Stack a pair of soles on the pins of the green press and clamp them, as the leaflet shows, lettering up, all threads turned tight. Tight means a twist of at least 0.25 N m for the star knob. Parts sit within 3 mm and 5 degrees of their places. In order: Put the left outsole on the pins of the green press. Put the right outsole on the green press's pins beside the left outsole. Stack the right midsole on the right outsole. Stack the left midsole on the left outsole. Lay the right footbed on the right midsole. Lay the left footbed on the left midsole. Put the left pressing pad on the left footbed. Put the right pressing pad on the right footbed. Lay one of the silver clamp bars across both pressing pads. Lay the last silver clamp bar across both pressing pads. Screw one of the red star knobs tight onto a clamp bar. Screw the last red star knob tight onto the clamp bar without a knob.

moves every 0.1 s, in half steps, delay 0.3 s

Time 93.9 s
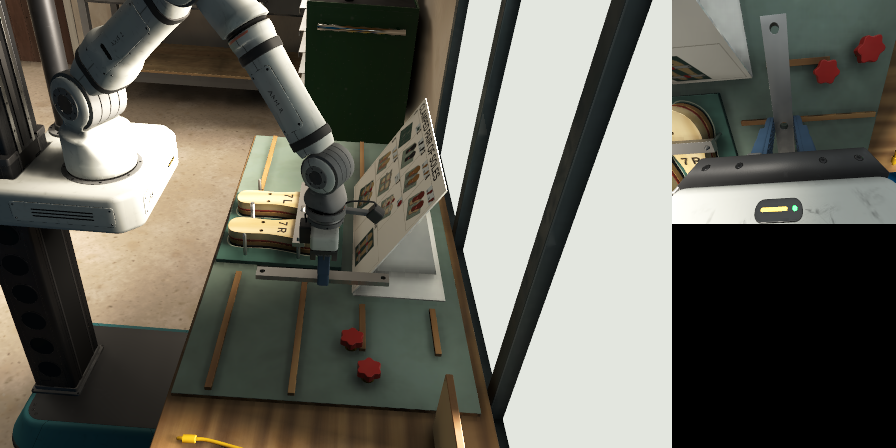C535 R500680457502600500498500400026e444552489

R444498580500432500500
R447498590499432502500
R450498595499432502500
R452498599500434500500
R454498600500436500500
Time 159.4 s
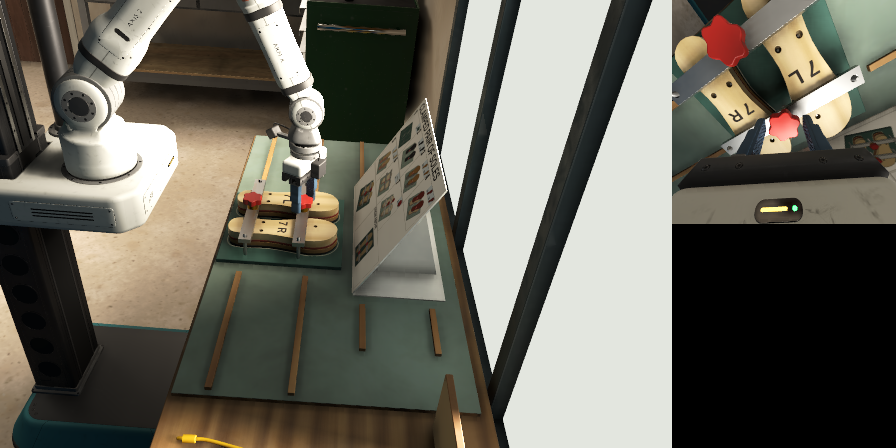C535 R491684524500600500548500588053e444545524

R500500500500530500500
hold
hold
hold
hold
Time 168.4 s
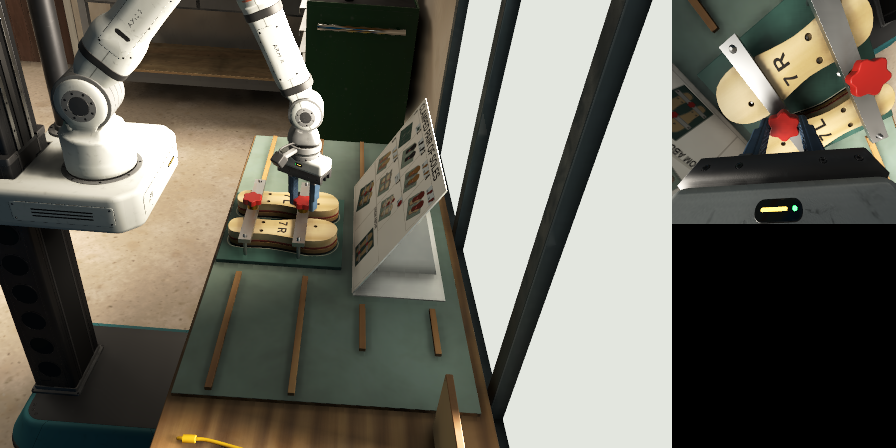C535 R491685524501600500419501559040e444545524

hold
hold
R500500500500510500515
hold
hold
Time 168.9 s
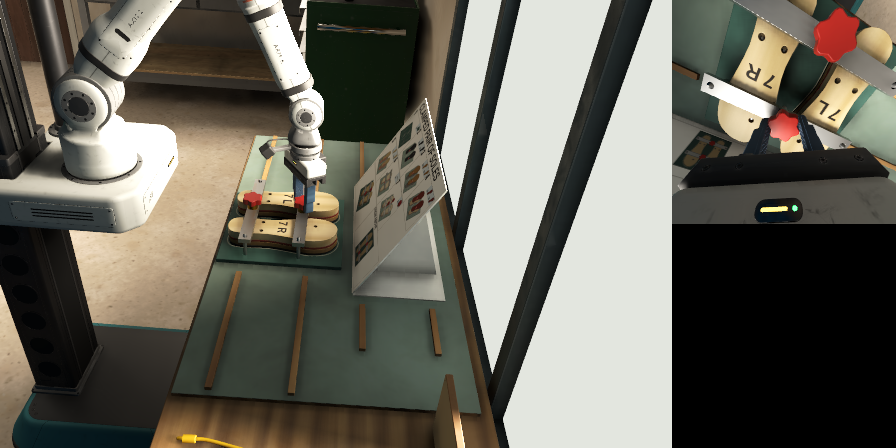C535 R491685524500600500450500587040e444545524

hold
hold
hold
R500494500500502500525
R500474500
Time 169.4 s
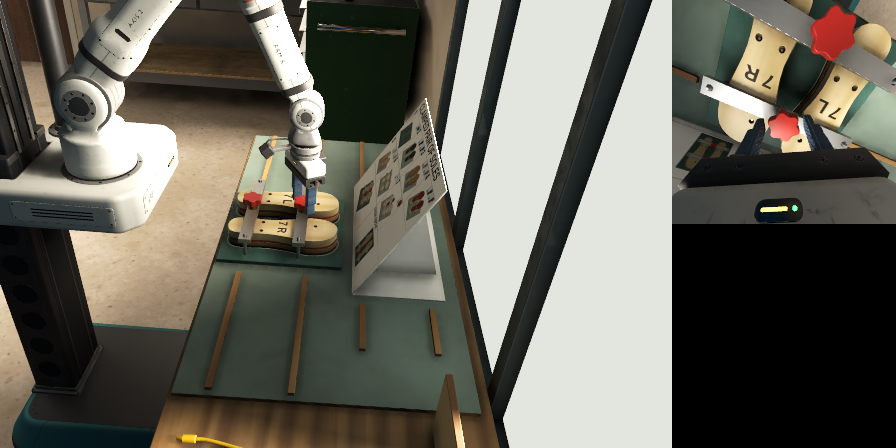C535 R491685524500600500453500588055e444545524

R500446500
R498420499
R498408499
R500418500
R500440500
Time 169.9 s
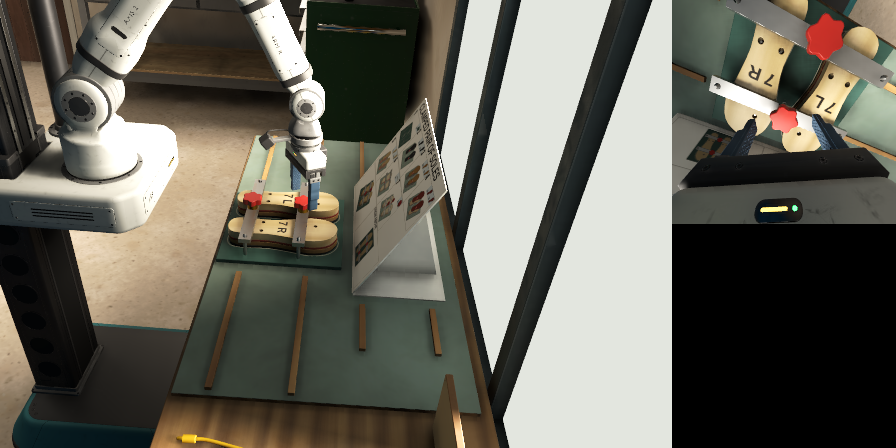C535 R491678524500600500454500589080e440542524

R500468500
hold
hold
hold
hold
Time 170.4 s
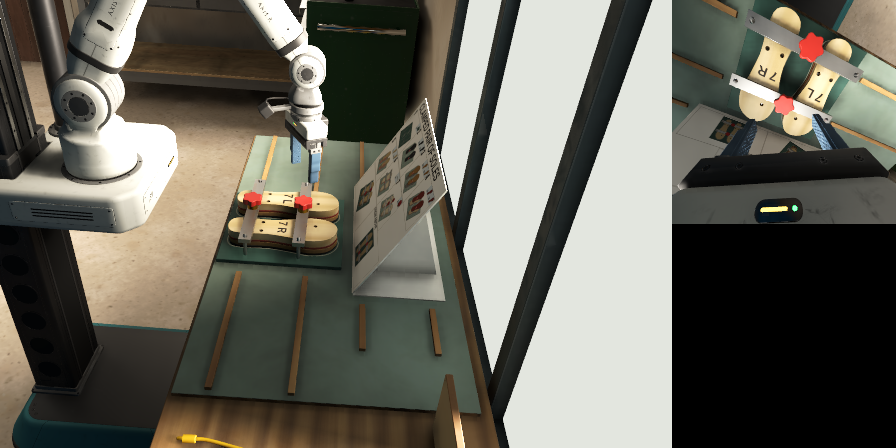C535 R491662524500600500454500589080e428534524

hold
hold
hold
hold
hold
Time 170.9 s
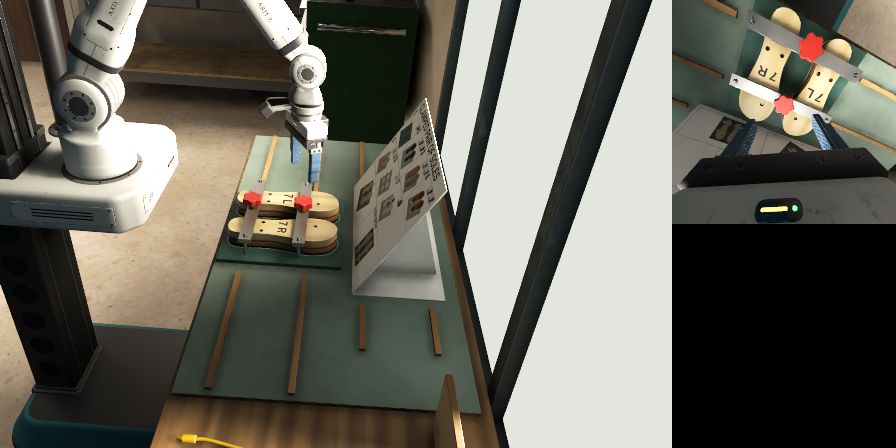C535 R491662524500600500454500589080e428534524

hold
hold
hold
hold
hold
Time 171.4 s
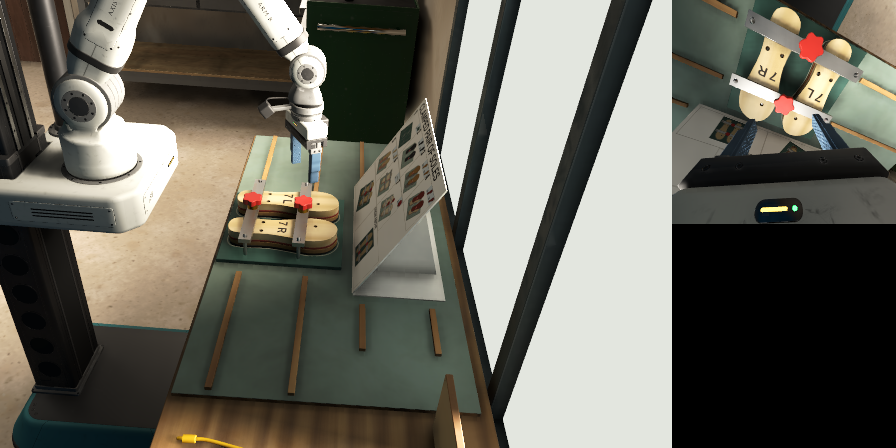C535 R491662524500600500454500589080e428534524

done
